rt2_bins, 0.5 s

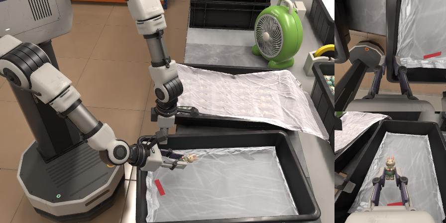R 710 156 105, 34 80 -50, 92 -39 0, 24. L 583 192 73, -5 -7 -100, 81 -59 0, 19. Camera 1131 -234 890, -55 45 -71, 63 78 0

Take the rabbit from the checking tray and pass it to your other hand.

0 141 149 152 154 117 128 218 158 188 128 128 127 116 232
